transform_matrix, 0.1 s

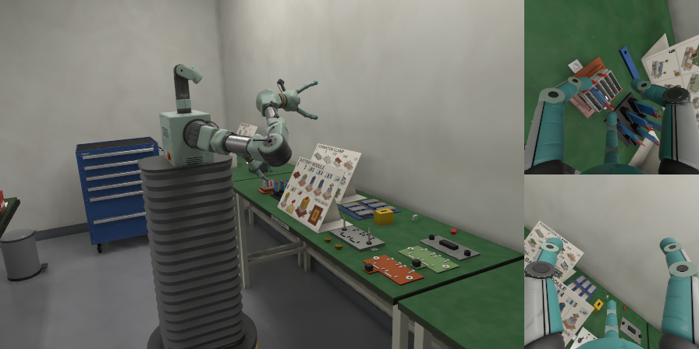R 504 -242 1388, 94 32 -7, 33 -94 3, 142, tips 0 -82 147, 71 41 147, -71 41 147. L 582 442 903, 63 1 -77, 77 1 63, 67, tips 0 40 146, 35 -20 148, -38 -22 149. Base. Camera -335 -1757 1504, 36 90 -24, 92 -39 -6
right matrix: 0.057 0.327 0.943 0.504 0.055 -0.945 0.324 -0.242 0.997 0.033 -0.072 1.388; gripper: 0.142; thumb: 0.000 -0.082 0.147; index: 0.071 0.041 0.147; middle: -0.071 0.041 0.147
left matrix: -0.012 0.774 0.633 0.582 1.000 0.006 0.011 0.442 0.004 0.633 -0.774 0.903; gripper: 0.067; thumb: 0.000 0.040 0.146; index: 0.035 -0.020 0.148; middle: -0.038 -0.022 0.149
base: 0.000 0.000 0.000

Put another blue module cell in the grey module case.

right matrix: 0.057 0.326 0.944 0.504 0.054 -0.945 0.324 -0.242 0.997 0.033 -0.071 1.388
left matrix: -0.012 0.774 0.633 0.582 1.000 0.006 0.011 0.443 0.004 0.633 -0.774 0.911; gripper: 0.063; thumb: 0.000 0.040 0.147; index: 0.034 -0.019 0.147; middle: -0.034 -0.020 0.146
